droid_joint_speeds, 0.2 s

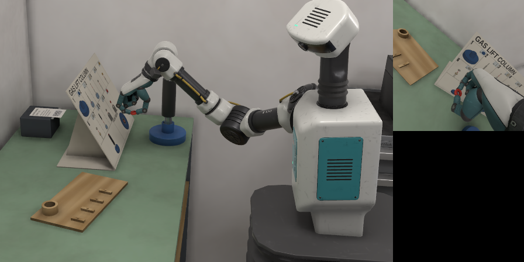R joints 45 45 93 45 -98 2, 545 -475 980, -6 0 -100, 100 0 -6, 6, tips 18 32 106, 18 61 108, 6 45 63, -10 42 56, -22 42 51. Torso joints 271. Base. Camera 282 1217 1692, 3 -91 -41, -100 -6 5

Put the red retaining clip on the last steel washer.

[0.15, 0.45, -0.37, 0.33, 0.10, -0.22, 1.00, 0.000, 0.000, 0.000, 0.000, 0.000, 0.000, 0.000, 0.000, 0.000, 0.000, 0.000, 0.000, 0.000, 0.000, 0.000, 0.000, 0.000, 0.000, 0.00]
